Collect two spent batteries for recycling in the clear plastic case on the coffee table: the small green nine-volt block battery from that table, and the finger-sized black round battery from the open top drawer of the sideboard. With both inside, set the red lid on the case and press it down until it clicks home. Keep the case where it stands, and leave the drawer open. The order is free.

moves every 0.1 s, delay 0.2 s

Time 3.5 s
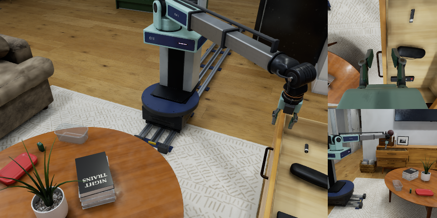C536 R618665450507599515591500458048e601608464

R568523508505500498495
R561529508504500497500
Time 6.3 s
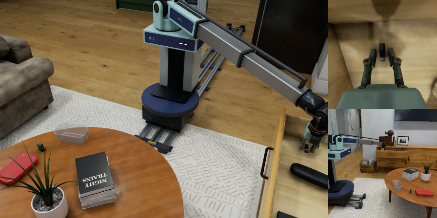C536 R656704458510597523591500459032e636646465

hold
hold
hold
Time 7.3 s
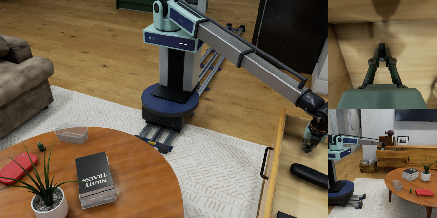C536 R656704458510597523591500459013e636646465

R497443494500504500500
R493436494501507500500
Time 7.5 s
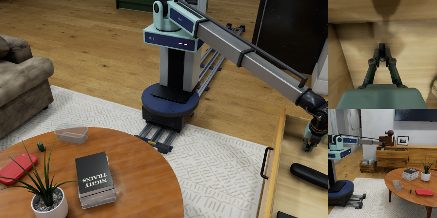C536 R655702457510597523591500459013e636643465

R487431495500508500500
R474434498500509500500
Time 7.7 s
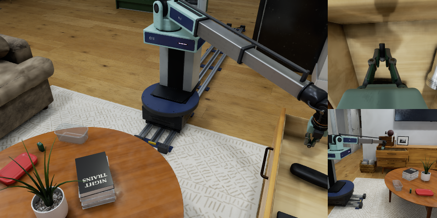C536 R655694456511597523590500457013e635636464

R461441502500510500500
R447455506500510500500
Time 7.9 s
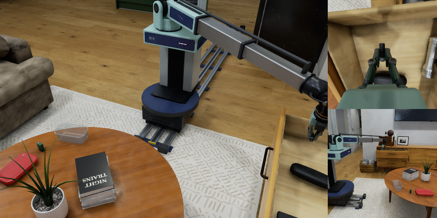C536 R654683455512597523589500454013e633626464

R436470510500510500500
R430483512500510500500
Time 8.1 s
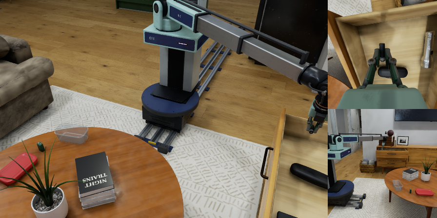C536 R649673455513597522586500449013e628617464

R427492514500510500500
R426497515501510500500
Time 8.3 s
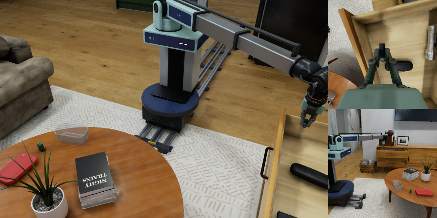C536 R639667457514597521583500444013e619612466

R426499515501510500500
R426500516500510500500
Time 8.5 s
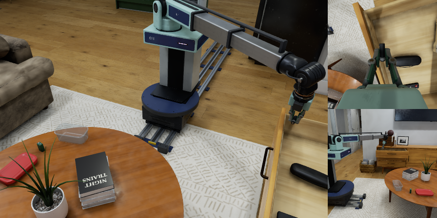C536 R628665459516597520580500440013e607610469

R425501515500510500500
R425502515500510500500
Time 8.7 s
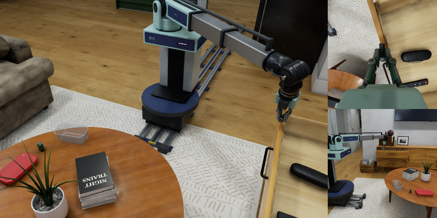C536 R616665461517597520576500436013e596610472

R425503515500510501500
R426505515500510501500
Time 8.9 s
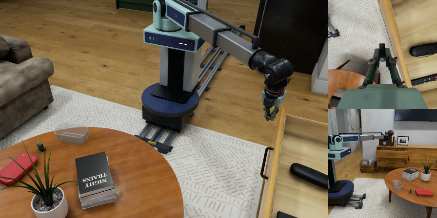C536 R605665463518597519573500431013e585610476

R426506516500510501500
R426507515500511500500
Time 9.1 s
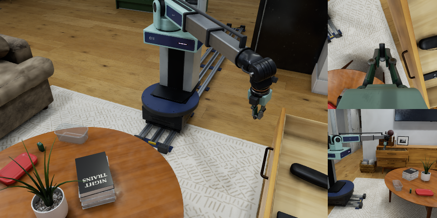C536 R593665465519597518569500427013e573610479

R426508515500511500500
R426509515500510500500
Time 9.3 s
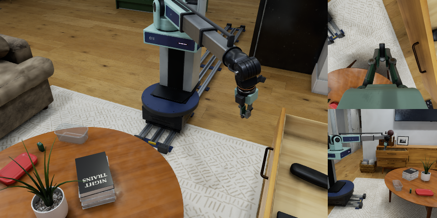C536 R581666468520597517565500424013e562611482

R426510515500510500500
R426511516500510501500
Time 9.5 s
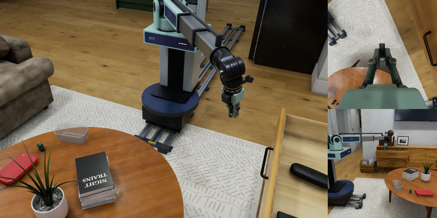C536 R569667470521597515560500420013e551612486

R426512515500510501500
R427513515500510501500
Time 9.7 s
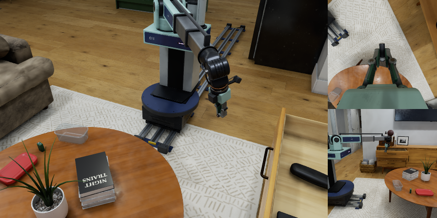C536 R558669472522597514556500417013e540614489

R427514515500510500500
R427514515500510500500
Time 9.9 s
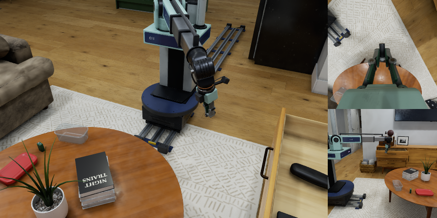C536 R546671475523597513551500414013e530615492

R426515515500510500500
R426515515500510501500
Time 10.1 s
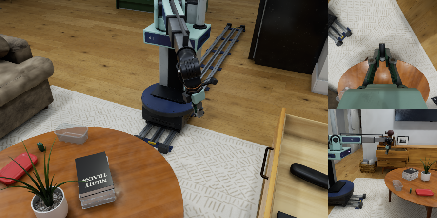C536 R535673477523597512546500411013e520617495

R427515515500510501500
R427515515500510501500
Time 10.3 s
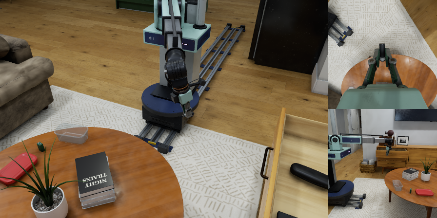C536 R523675479524596510541499409013e509619498

R427515515500510501500
R426516515500510500500
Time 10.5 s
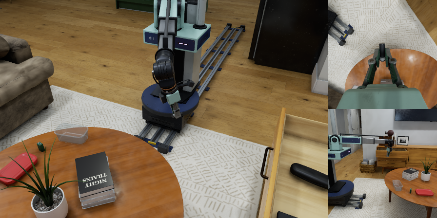C536 R511677481525597509536500407013e499621501

R426515515500510500500
R427515515501511500500
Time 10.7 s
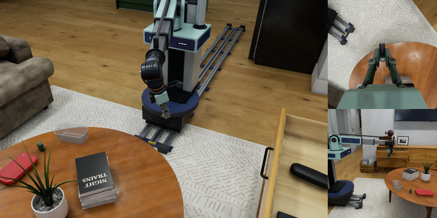C536 R500680483525597508531500405013e489623504

R427515516501511501500
R427516515500510501500
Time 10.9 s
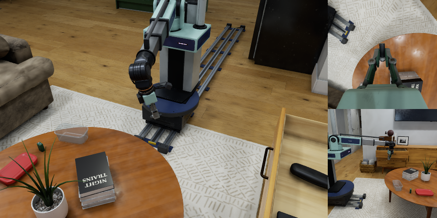C536 R488682486526596506526499403013e479625507

R427516515500510501500
R427515515500510501500
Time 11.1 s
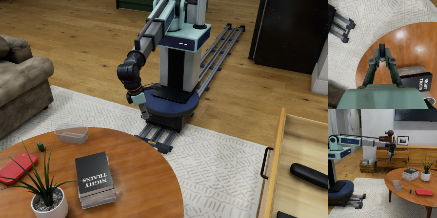C536 R477685488526596505520500402013e468627509

R427515515500510501500
R427515515500510500500
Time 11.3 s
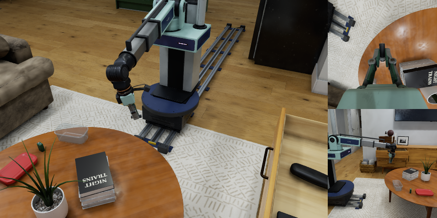C536 R465687490526596504514500401013e459629512

R427516515500510500500
R426516515500510500500
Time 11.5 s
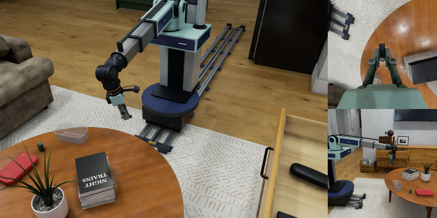C536 R454690492526597502509500400013e449631514

R426516515500510501500
R426515515500510501500
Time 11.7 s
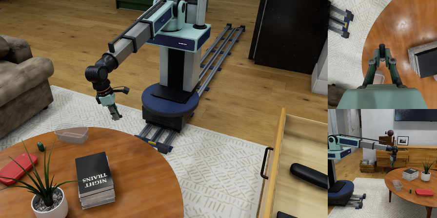C536 R442692495526596501503500400013e438634517

R427515515500510501500
R427516515500510500500
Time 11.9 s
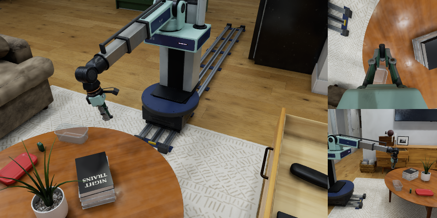C536 R431695497526596499498500400013e428636519

R429516515500510500500
R434517514500510500500
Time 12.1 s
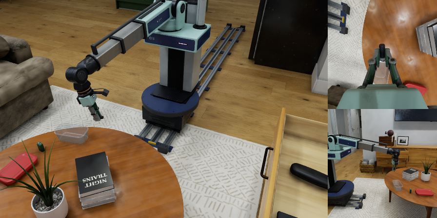C536 R419697499526597498492500400013e418638521

R441517512501509501500
R452519510
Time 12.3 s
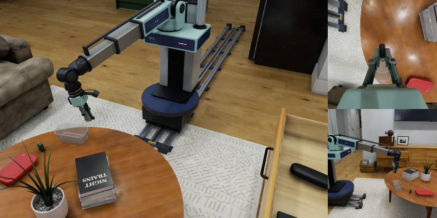C536 R408700501526596496487500401013e408640523

R464520507500504501500
R477519505
